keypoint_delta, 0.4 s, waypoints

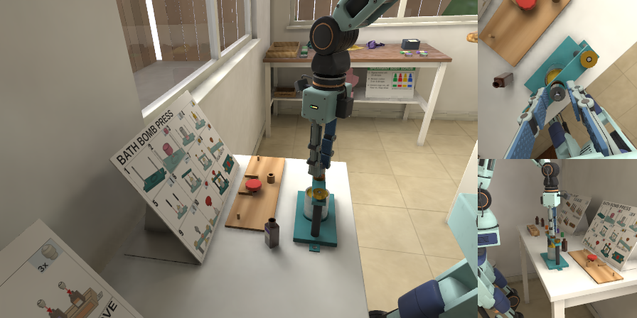R 170 367 591, -1 100 0, 70 0 71, 35. Base. Camera 533, -3 50 86, 100 5 0

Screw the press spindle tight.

R500500499543500485458499516 B500500500
